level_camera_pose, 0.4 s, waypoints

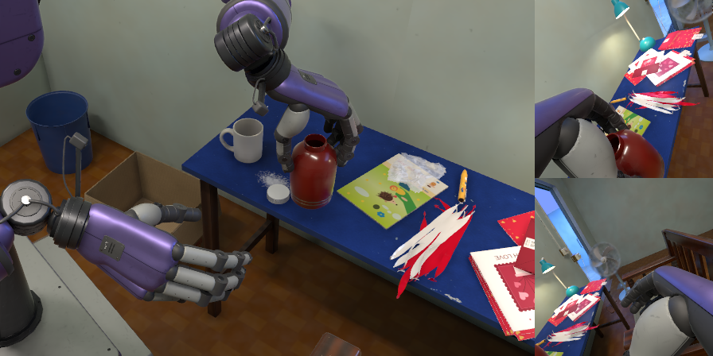R -76 897 812, 68 49 54, 62 -1 -78, 127, tips 26 5 217, 37 159 220, 7 159 219, -22 160 213, -47 156 191. L 129 918 1072, 1 100 1, -97 2 -26, 92, tips 26 -23 218, 37 -141 219, 7 -142 220, -21 -135 213, -48 -138 191. Camera 1132, 2 67 74, 100 -3 0
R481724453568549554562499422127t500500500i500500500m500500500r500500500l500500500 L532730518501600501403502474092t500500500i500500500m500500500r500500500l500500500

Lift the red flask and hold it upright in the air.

R488728460576529558561499421128l498506497 L526728501500600500408500461078t502463494i499522498m500513498
